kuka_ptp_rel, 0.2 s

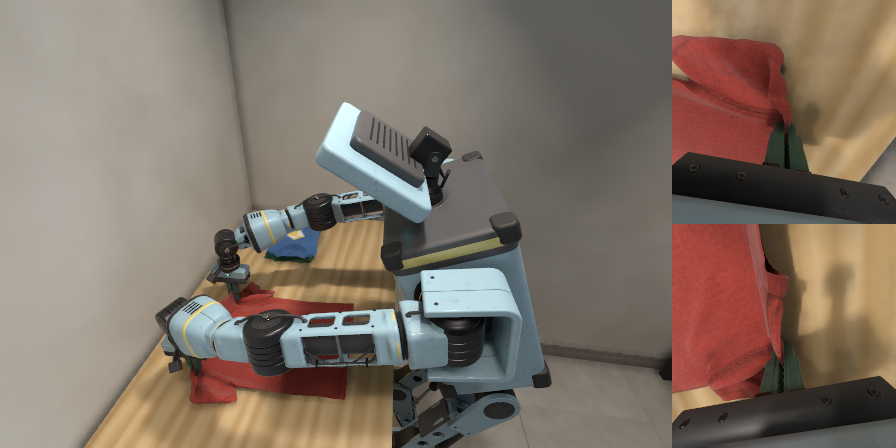R joints 100 4 -90 32 -92 76 -63, 656 -117 808, -1 8 -100, 100 0 -1, 3. L joints 104 8 -105 35 -79 70 117, 661 152 804, 1 -6 -100, 100 1 1, 3. Torso joints 432. Base. Camera 205 697 1650, 11 -84 -54, -99 -14 1

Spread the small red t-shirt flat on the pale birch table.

R: PTP_REL {A1 0.00, A2 0.05, A3 -0.01, A4 0.14, A5 -0.02, A6 0.00, A7 0.08}
R: GRIP(42.2)
L: PTP_REL {A1 -0.18, A2 -0.62, A3 0.20, A4 -1.38, A5 0.32, A6 0.62, A7 -0.82}
L: GRIP(41.6)
